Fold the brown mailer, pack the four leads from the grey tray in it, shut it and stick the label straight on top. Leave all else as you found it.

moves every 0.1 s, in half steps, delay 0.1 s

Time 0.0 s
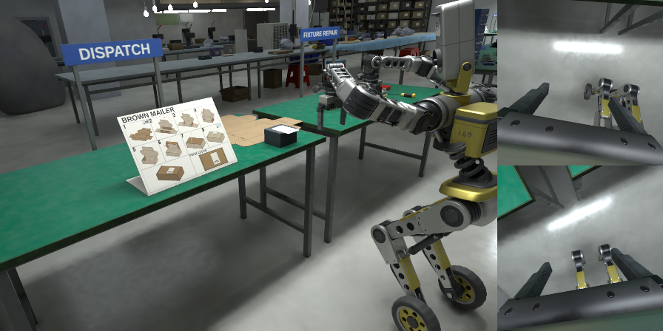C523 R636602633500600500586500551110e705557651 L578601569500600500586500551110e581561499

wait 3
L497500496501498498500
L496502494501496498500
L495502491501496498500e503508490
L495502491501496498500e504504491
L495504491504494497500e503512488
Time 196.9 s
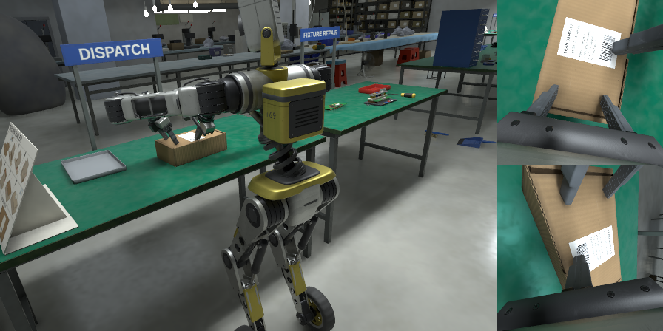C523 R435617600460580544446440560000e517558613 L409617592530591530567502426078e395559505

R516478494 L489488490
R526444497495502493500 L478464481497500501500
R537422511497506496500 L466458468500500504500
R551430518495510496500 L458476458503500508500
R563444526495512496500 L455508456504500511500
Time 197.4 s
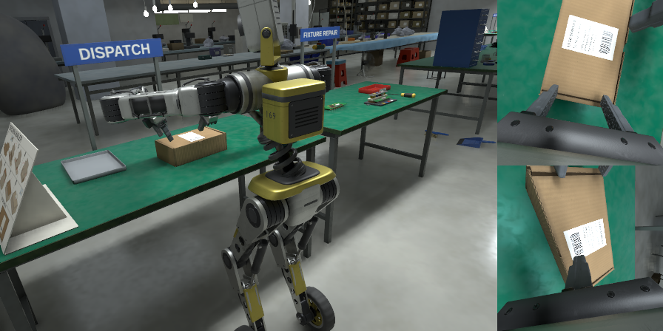C523 R442605601464583543446444563000e521553616 L403611587528591529567503426079e394557501

R571456532495512496500 L460532459503500512500
R575468538495514496500 L474554472501500512500
R578476542494516495500e569484527 L489566486502500510500
R576484545494516495500e573486524 L501572498503500508500
R576486550493516497540e577486519 L510566507503500508500
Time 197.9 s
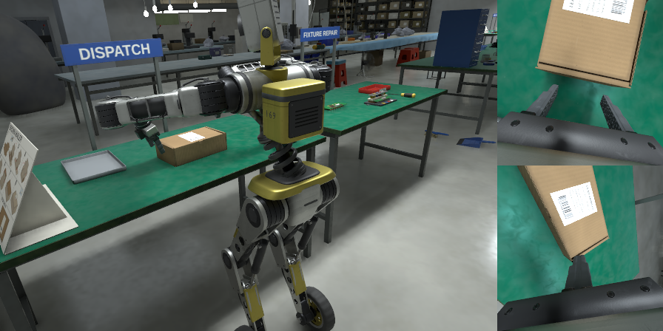C523 R462595610472586542453450572000e537547623 L396623580519593532566512426079e393559492

R578488551490516497540e587494517 L517542515
R582486551487516500540 L522516519
R584486552486516502540 L524502523
R584486552486516502500 L530500525e500494527
R581486552485516504500 L538500536e502496532
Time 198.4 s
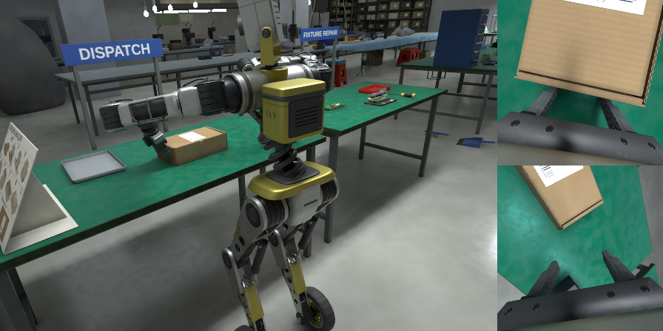C523 R484591624478591536465458584080e561545627 L401630584516593533566514426079e394563495

R581486552487516505500 L549498546502502501500
R580488550487514505500 L559500553
R575488547487514505500 L562500556502500501500
R566490543488514506500 L564500560504500502500
R555492533491512505500 L564500562
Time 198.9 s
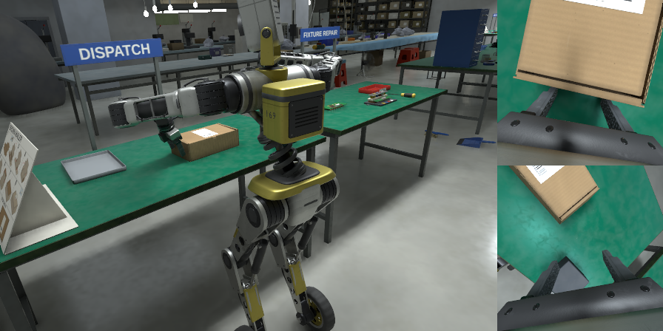C523 R505588637477594527479468592080e587547622 L415630597516593533565515426079e396564507

R531494519 L566500561e522504564
R510498507 L566500561502500501500e526500566
L564500560504502502500e530498568
L566500561e534504563
L566500561
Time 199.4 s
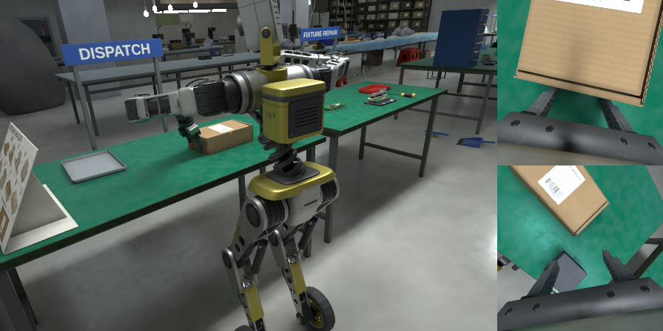C523 R511587640477594525483470594080e594548618 L433630613515593535564518426079e403564525

L564500560502500501500
L562500556
L561500554504502502500
L555500551
L551500547
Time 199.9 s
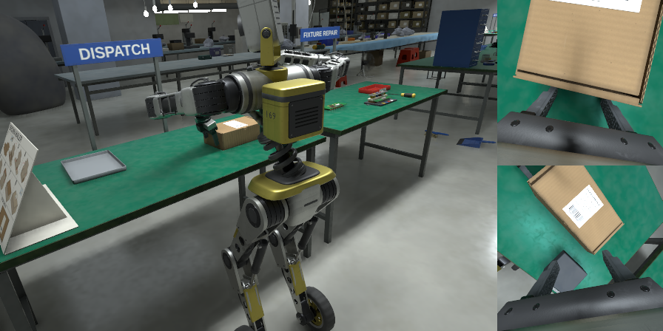C523 R511587640477594526483470594080e594548619 L450630628514592536564520425079e415567541

L544498539502500501500e542496538
L533496529
L504490506
L481484484
L477488482
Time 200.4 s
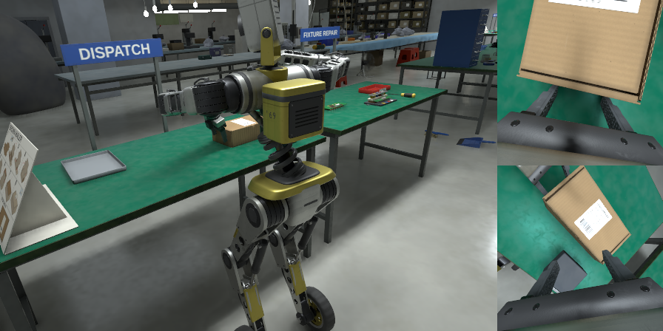C523 R511587640477594526483470594080e594548619 L457629634514592537563520425079e424566549

L491496491
hold
L500500500
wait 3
R500498500
hold
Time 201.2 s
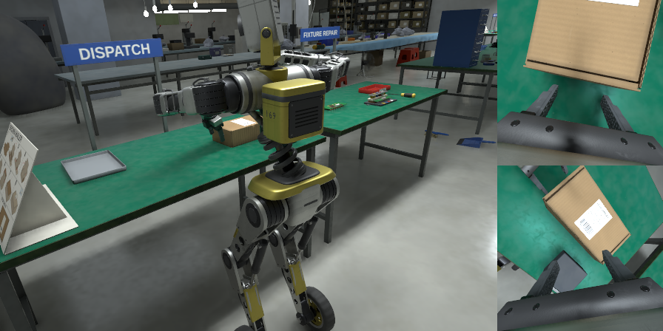C523 R511587640477594526483470594080e594548618 L455628632514592537564520426079e421565546

hold
hold
L469488476499484497500
L438476454498470495500
L420474446498464495500e441480443
L423480447497464492500e448482442
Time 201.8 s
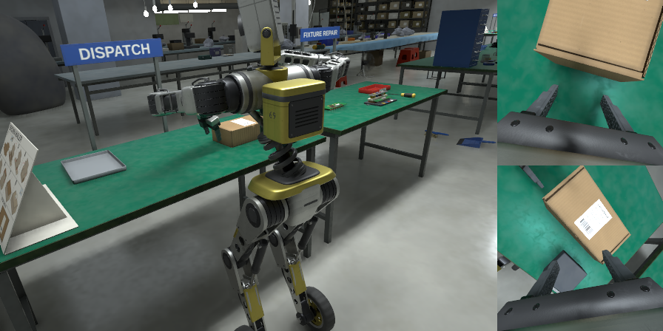C523 R511587640477594526483470594080e594547619 L449625628511592538572519433079e415564541

L424484450497464492500e453486440
L421486451499464493460e460492441
L421488453501464494460e463492438
L422490454502464492460e468494438
L422494456502464492500e472498438
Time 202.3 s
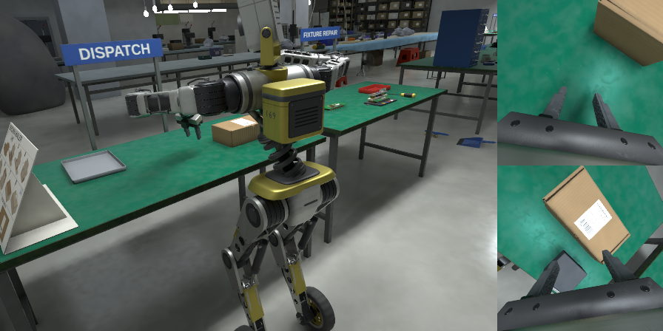C523 R511586640477594526483470594080e594547619 L427620615504592540591513461039e402560525

L420496455503464495500e476496440
L420496455503464495500e480496444
L420496455503464493500e483496443
L419498456505464494500
L417500456504464495500
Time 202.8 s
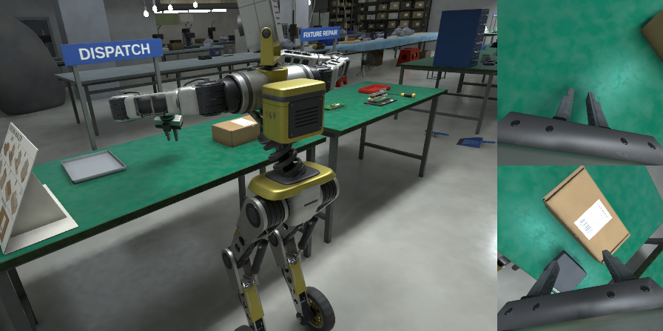C523 R511586640477594526483470594080e594548619 L406619603496591542600507494024e396559509

L417502456504464495500
L415504455506464496500
L413506454505464498500
L412508453505464498500e498496463
L411510455505464498500e499496471
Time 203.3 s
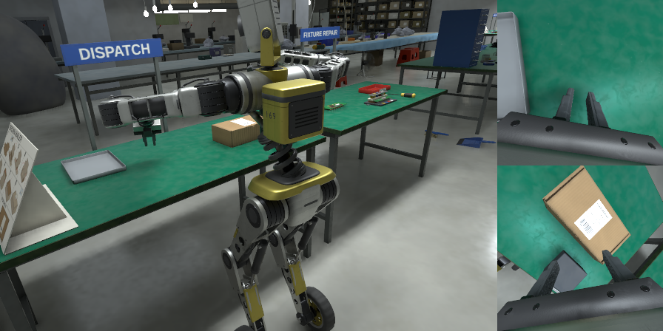C523 R511586640477594526483470594080e594548619 L383620591485589544596503528024e394560496

L409514454504464500500e500500471
L410520452504464500500e501506480
L415522455504468502500e502506483
L447514472504482502500
L483506490502494501500
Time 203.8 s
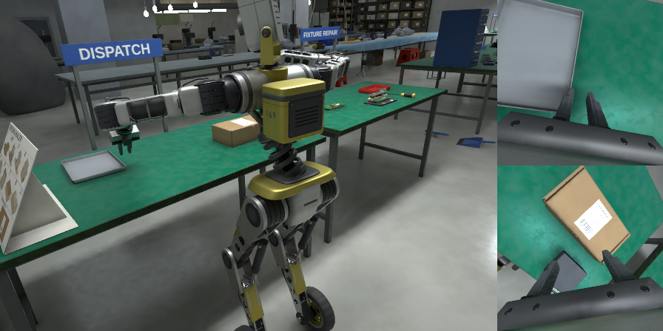C523 R511586640477594526483470594080e594547618 L358624579472587540582500557024e393560489

L498500499
hold
L499504502
L497522507
L493542510
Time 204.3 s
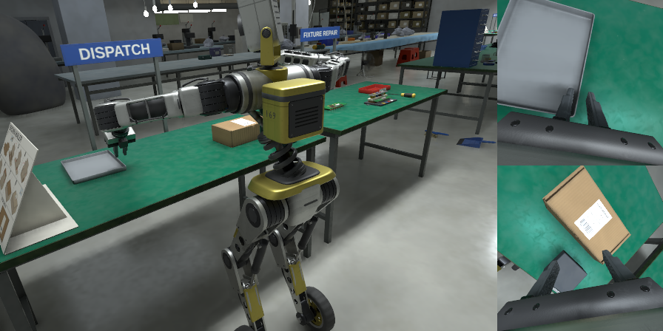C523 R511586640477594526483470594080e594547619 L356625577470587540580500560024e394561488

L492552512
L490548511
L494528508
L498510504
hold
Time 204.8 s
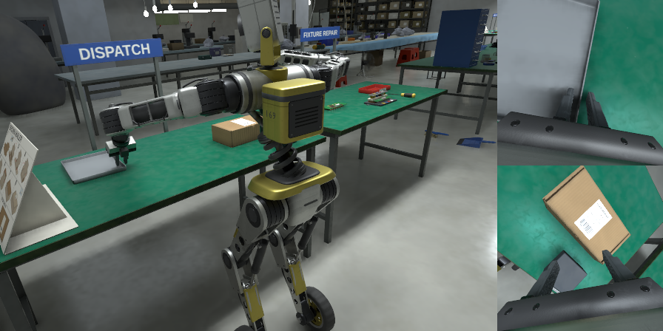C523 R511587640477594526483470594080e594547619 L354636580470587540580500559024e394566494

L501500498500500500494
hold
hold
L500500500500500500494
hold
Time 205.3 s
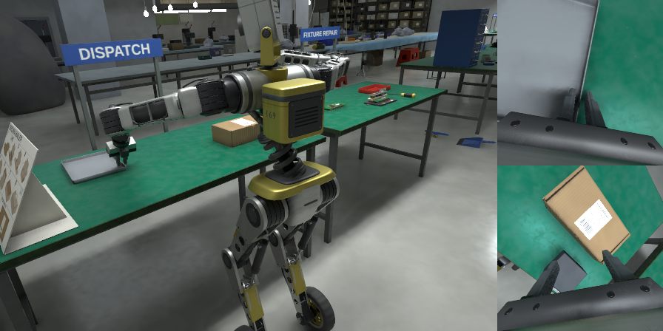C523 R511587640477594526483470594080e594547618 L354636580470587540580500559018e394566494

L500500500500500500496
hold
L500500500500500500497
hold
hold
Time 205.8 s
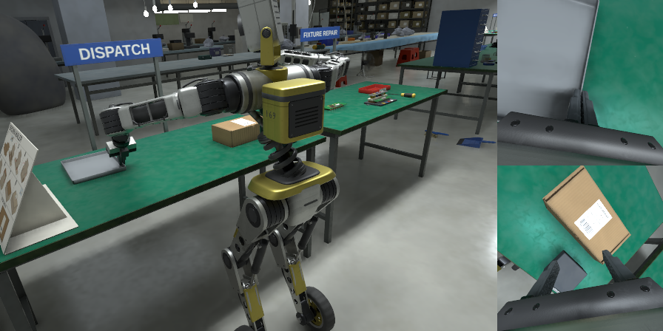C523 R511587640477594526483470594080e594547619 L354636580470587540580500559002e394566494

L502500501
L512500508
L526500519
L547498532
L561498540
L570498547e501498529
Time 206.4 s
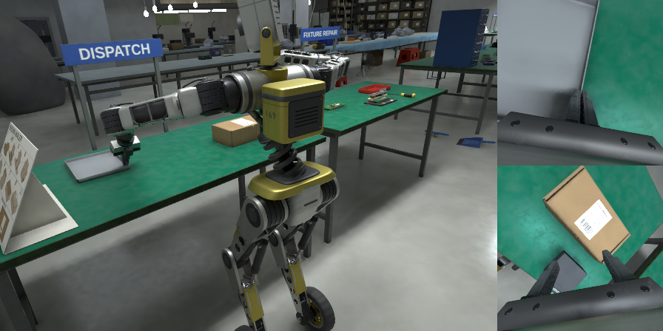C523 R511586640477594526483470594080e594547619 L359636583470587540580500560003e395566495

L577498553
L582498555500502500500
L580498554
L580500554
L580500554
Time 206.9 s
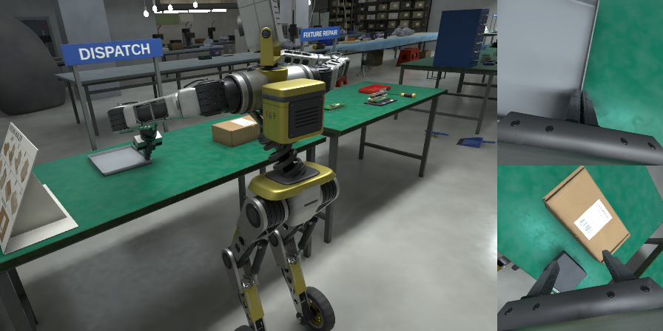C523 R511586640477594526483470594080e594548619 L380636597471587540580500560003e396567505

L580498554e519506558
L582498555e522504560
L582498555e526506561
L581500552e530510561
L580498554e535510561
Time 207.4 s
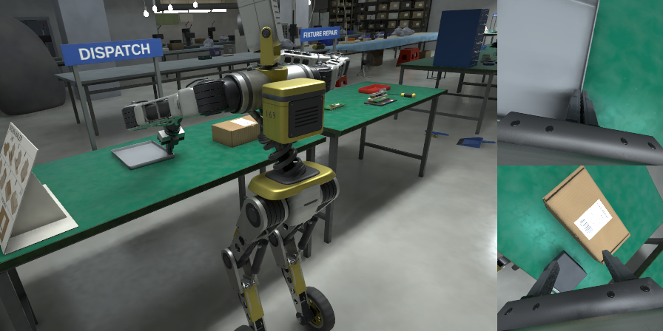C523 R511587640477594526483470594080e594547619 L402636611470587540580500560003e402570521

L580498554500502500500e539508561
L577500553e543506558
L574500549
L567500546
L561500540
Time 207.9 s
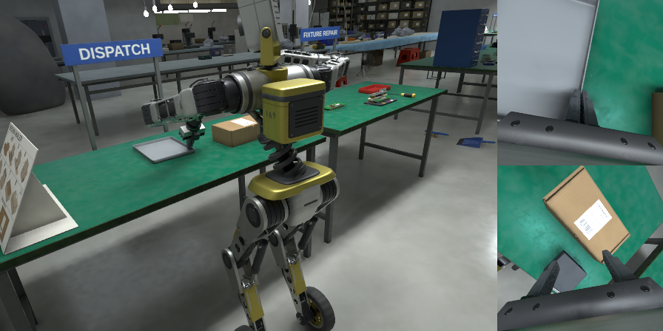C523 R511586640477594526483470594080e594547619 L423636625471587540580500559003e414572537

L550500531
L534500521502502501521
L517500510
L505502504
hold
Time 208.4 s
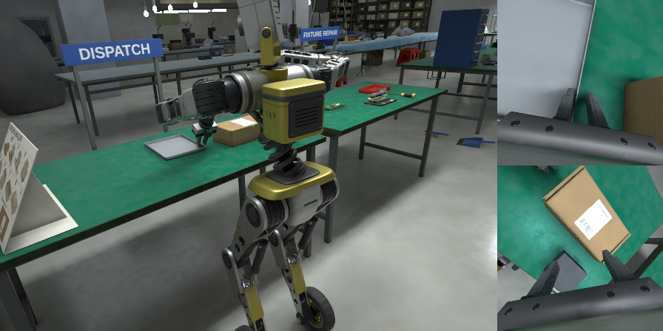C523 R511587640477594526483470594080e594547618 L435636632471587541581500559024e422574545

L498498499
L503480495
L506462492
L509454491e486472498
L507456490
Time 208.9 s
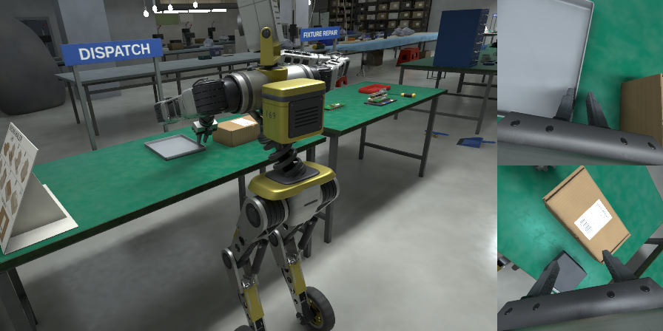C523 R511587640477594526483470594080e594547618 L435632631471586541581500559024e421572544

L503472493
L501492498
hold
hold
L483468476494500499500
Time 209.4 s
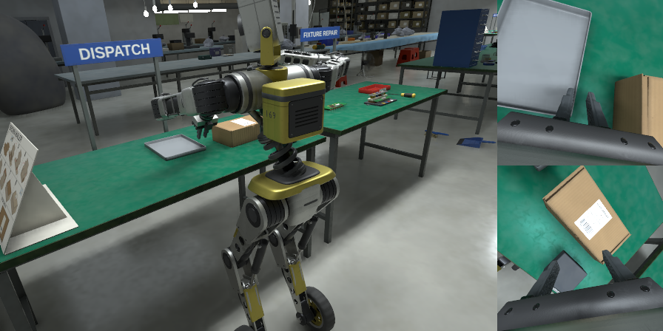C523 R511587640477594526483470594080e594547618 L436626630471586541581500559024e419568544

L463438451489498499500
L452428439487498500500
L452436435487498500500
L448438433487498500500e456460452
L445440429487496498500e457460446
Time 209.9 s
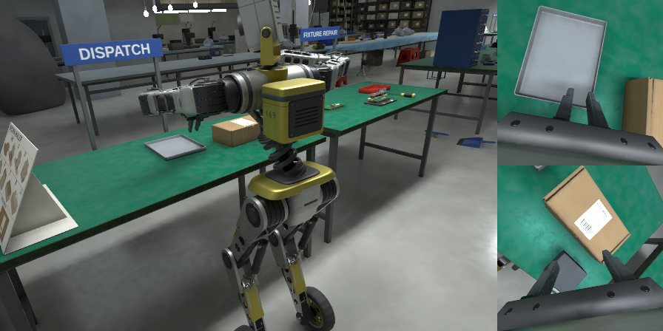C523 R511587640477594526483470594080e594547618 L427612618470590533580505559024e410561536

L445444429487496500500e463466447
L445448429488496501500e467470444
L443448428488496501500e470468443
Re498492499 L443450426487496500540
L444452427487496500540
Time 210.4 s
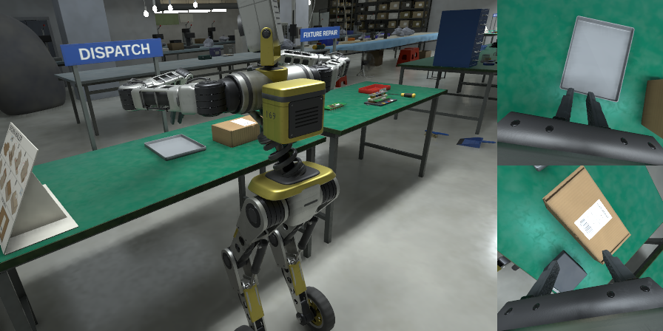C523 R511587640477594525483470594080e594548618 L412597599469592522578511561024e400552521

L442452428487496500528
L442456428487496500500
L442456428488496501500
L440458427488496501500
L440458427488496501500
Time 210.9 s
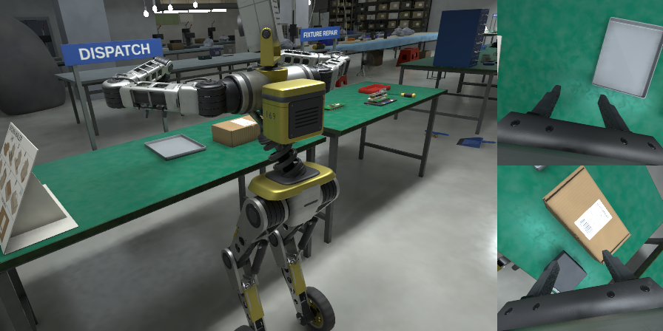C523 R511587640477594525483470594080e594546618 L396585580468594511576519562070e395546506

L440460427488494501500
L438462426488494501500
L438464426488496501500e500482449
L438464426488496503500e501486456
L438466426488496503500e503490457
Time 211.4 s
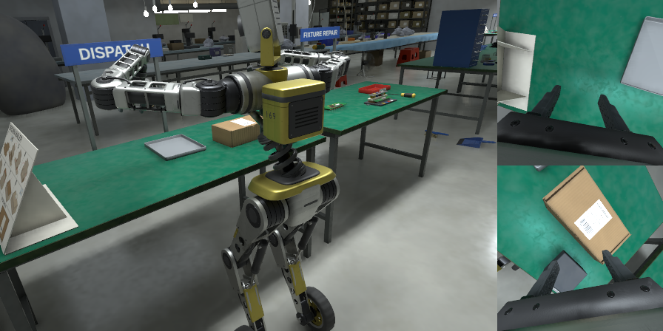C523 R511586640477594526483470594080e594546618 L380574560467595500574526562070e393543491

L436470425487496500500
L434470424488496501500
L434470426488494503500
L434474426488494503500
L434476426488496501500e506488474
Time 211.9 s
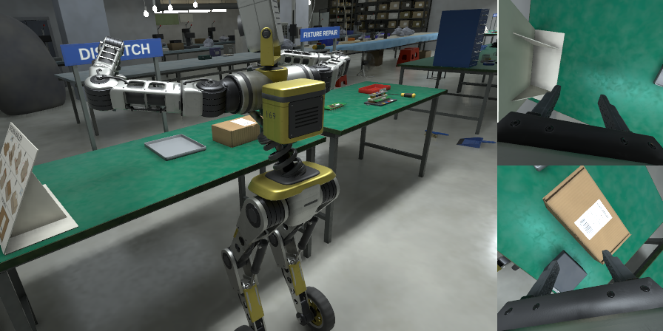C523 R511586640477594526483470594080e594546618 L362566540466593488571534562070e394541481

L432480425490496502500e506488474
L432482425489496504500
L432488425488496503500
L429492426489496504500
L426498427489496504500
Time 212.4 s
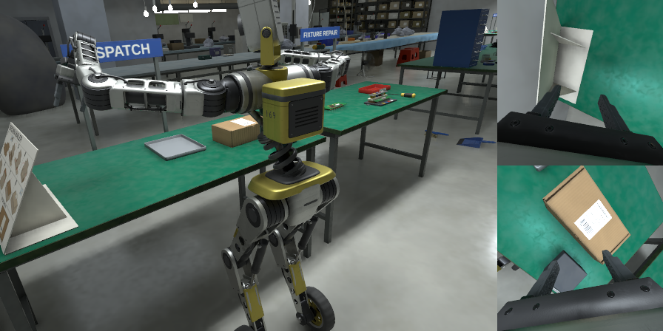C523 R511586640477594526483470594080e594546618 L343560520466591477568541561070e395540475

L426506427489498504500
L428520432490498502500
L434528439492498503500
L458520462
hold
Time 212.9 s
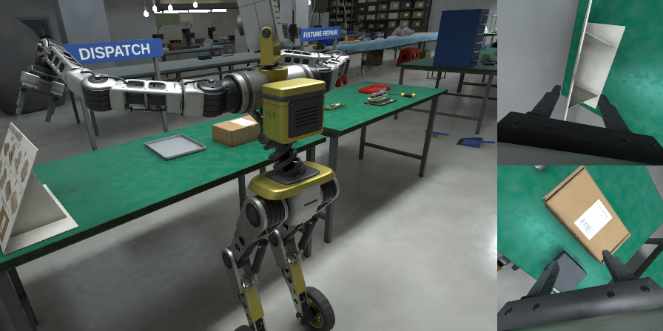C523 R511587640477594526483470594080e594546618 L324564501465588468565547559070e395540475

L499500502
hold
L497504501
L490522493
L481540484
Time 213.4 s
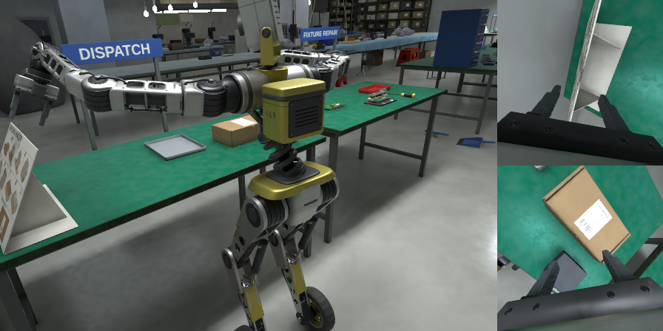C523 R511587640477594526483470594080e594546618 L322565499464588468565548559070e395541475

L476550480
L476550480
L478550481
L480548482e498506499
L487530489
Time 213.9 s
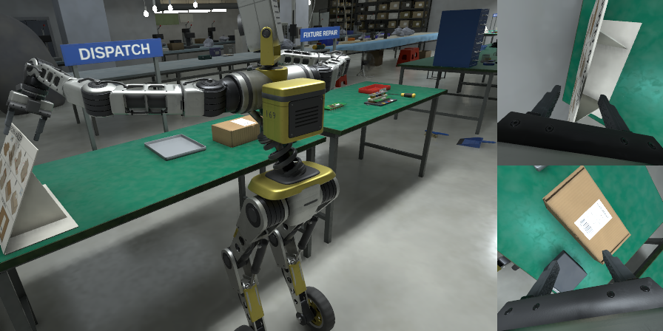C523 R511587640477594526483470594080e594546618 L316577494464588468565548559070e395545474

hold
hold
L500500500500500500495
hold
L500500500500500500495
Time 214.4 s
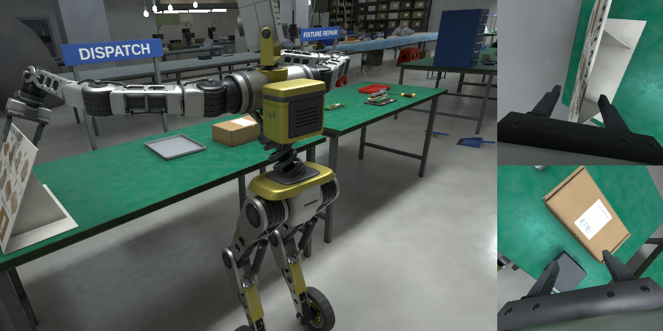C523 R511586640477594526483470594080e594546618 L314581493464588468565548559065e395545474

hold
L502500501500500500495
hold
L500500500500500500495
hold
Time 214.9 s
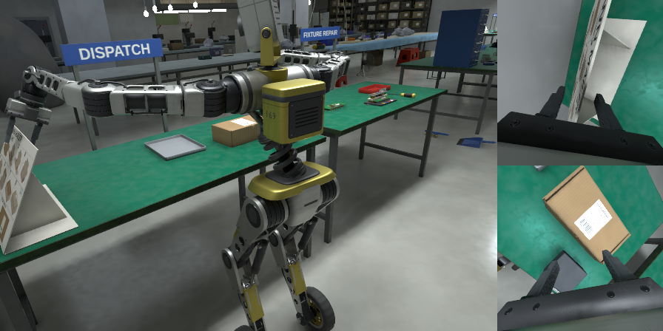C523 R511587640477594526483470594080e594546618 L314581493464588468565548559055e395545474

L500500500500500500495
hold
L500500500500500500495
hold
L500500500500500500495
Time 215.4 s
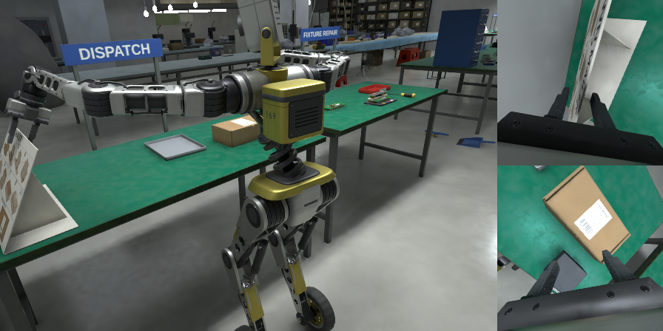C523 R511587640477594526483470594080e594546618 L314581493464588468565548559040e395545474

hold
L500500500500500500495
hold
L500500500500500500495
hold
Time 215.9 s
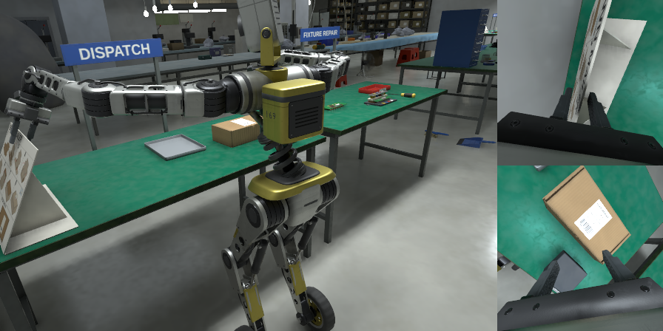C523 R511587640477594526483470594080e594546618 L314581493464588468565548559030e395545474

L500500500500500500495
hold
L500500500500500500495
hold
L500500500500500500495
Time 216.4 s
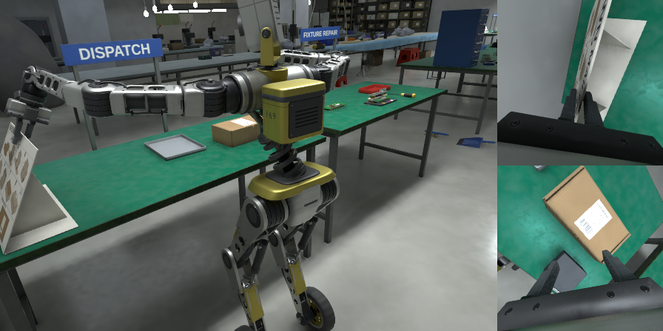C523 R511587640477594526483470594080e594546618 L314581493464588468565548559015e395545474

hold
L500500500500500500497
hold
L500498500500500500497
L500484500
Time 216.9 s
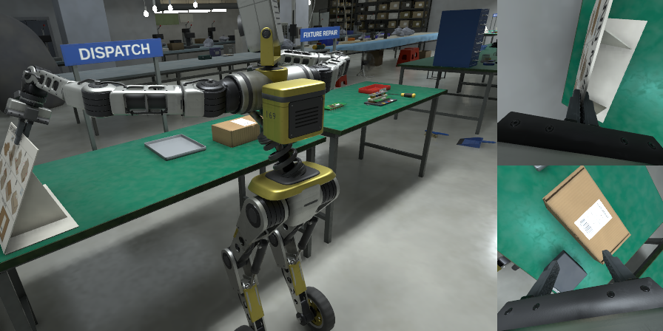C523 R511587640477594526483470594080e594546618 L314581493464587468565548559003e395545474

L502468501
L502456501501500498505
L500456500
L500472500
hold
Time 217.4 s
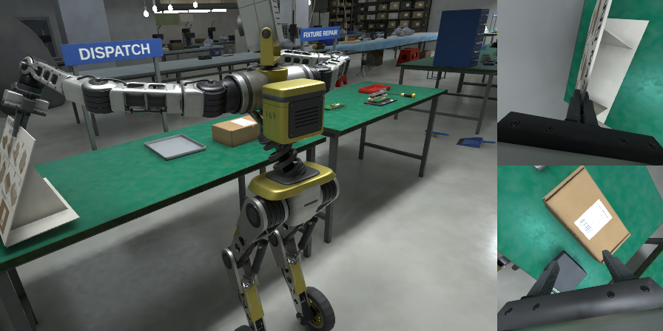C523 R511587640477594526483470594080e594546618 L315573493465588468566547559003e395542476

hold
hold
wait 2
L508498506
L518498513499498502500
L533498525499492502500
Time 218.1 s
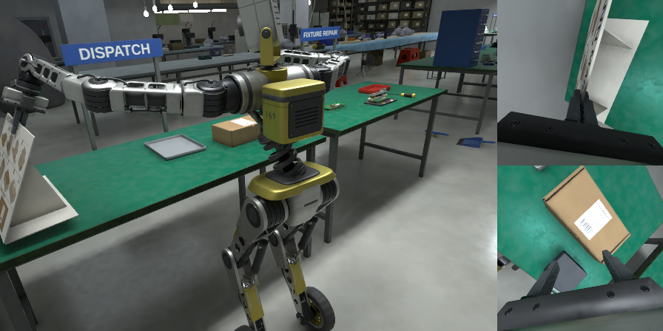C523 R511586640477594526483470594080e594546618 L315572494465588468565548559003e395542476

L546498533497484501500
L557498543497478501500
L564498551500472500500
L570498558500468500500e497494521
L573498560500466500500e497488525
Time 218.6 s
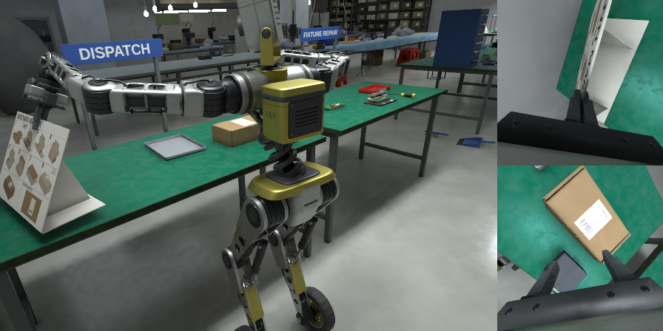C523 R511587640477594526483470594080e594546618 L328572503470588462554548569003e395543476

L570498558499468502500e499474526
L564498551499470502500e501460525
L564498551500470500500e508444526
L571498554500466500500e509446533
L576496559499464502500e510452540
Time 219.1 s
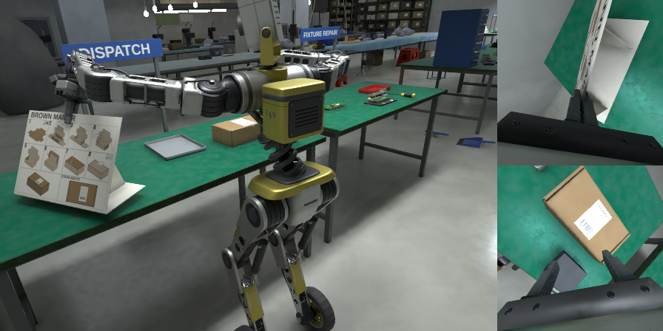C523 R511586640477594526483470594080e594546618 L347572518483588455531548582003e395535482

L580496561499464502500e510456543
L578496560500462500500e512462544
L579498558500462500500e511468547
L579498558499462502500e510476543
L579498558499464502500e510484540
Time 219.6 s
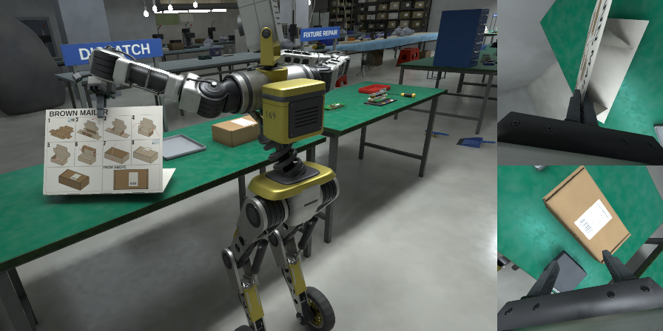C523 R511587640477594526483470594080e594546618 L368572533500588452501548588003e398524494

L579498558500464500500e509490537
L580498556500462500500e508492535
L578498555500464500500e509492533
L577500553498464499500e509494531
L574500549498466499500e508494528
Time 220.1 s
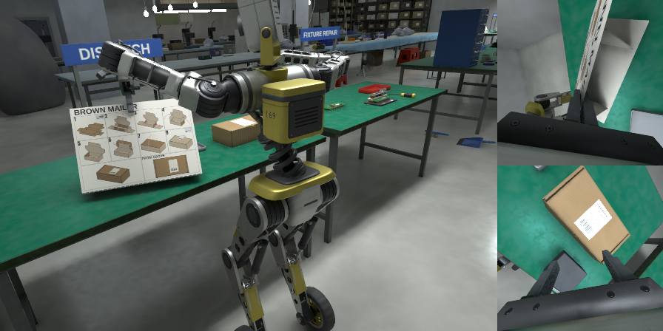C523 R511586640477594526483470594080e594546618 L390572548516588455470548582003e400521503

L572498548500466500500e508492524
L568498544500468500500e508492520
L563498539500472500500e509494518
L554498535500476500500e509494518
L545496531500482500500e508494515
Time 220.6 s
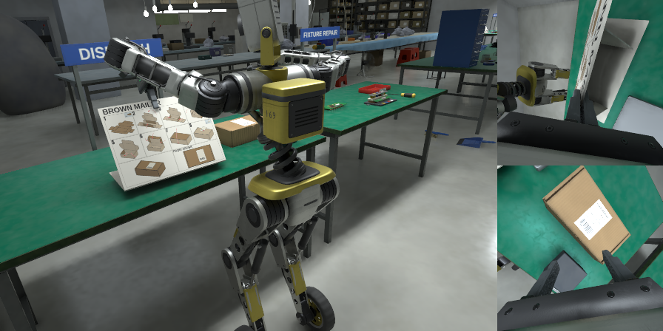C523 R511587640477594526483470594080e594546618 L409572559529588462446548569003e402519509

L537502524500490500500e506496516
L526512515e503500512
L516520508e500506509
L505528503e497512507
L501530503499500497500e496514505
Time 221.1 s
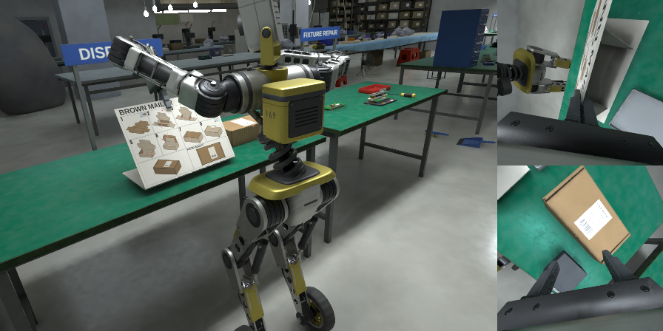C523 R511587640477594526483470594080e594546618 L418575565532588465440547564003e404519513

L500526500e496510503
L500516500
L500510500
L500506500
L501506498
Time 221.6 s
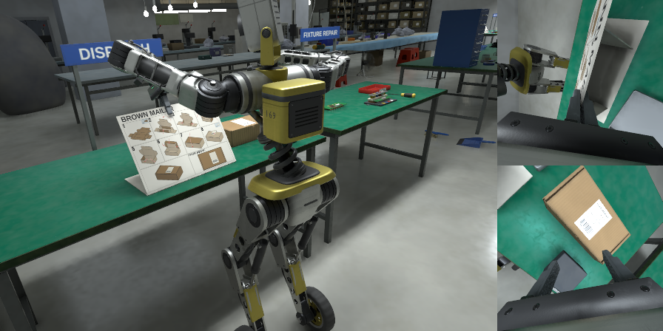C523 R511586640477594526483470594080e594546618 L418580565533588465440548564003e403521514

hold
hold
L500498500
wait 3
L500500500500500500540
L500500500500500500540
L500500500500500500529
